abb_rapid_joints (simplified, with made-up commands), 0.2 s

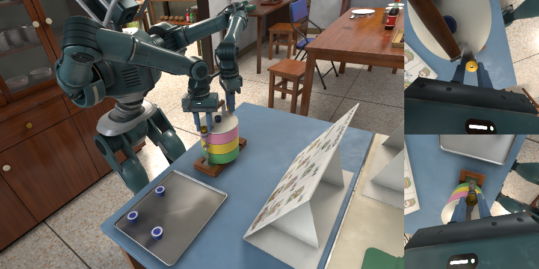R joints 126 12 -128 101 -55 60 130, 423 -36 190, 0 1 -100, -89 -45 -1, 26. L joints 110 37 -108 109 -77 79 -61, 423 131 189, 0 0 -100, -77 64 0, 26. Torso joints 349. Base. Camera 899 -582 667, -55 61 -57, 79 61 -11
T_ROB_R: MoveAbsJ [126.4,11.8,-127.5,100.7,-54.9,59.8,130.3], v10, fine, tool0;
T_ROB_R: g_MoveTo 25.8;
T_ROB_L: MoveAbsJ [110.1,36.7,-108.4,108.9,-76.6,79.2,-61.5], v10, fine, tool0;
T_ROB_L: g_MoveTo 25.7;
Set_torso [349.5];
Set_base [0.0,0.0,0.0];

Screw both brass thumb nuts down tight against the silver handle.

T_ROB_R: MoveAbsJ [128.9,9.7,-130.8,100.6,-50.9,57.2,149.3], v80, fine, tool0;
T_ROB_R: g_MoveTo 41.0;
T_ROB_L: MoveAbsJ [109.2,36.9,-107.2,108.9,-77.2,80.1,-83.3], v30, fine, tool0;
T_ROB_L: g_MoveTo 35.7;
Set_base [0.1,0.1,0.0];
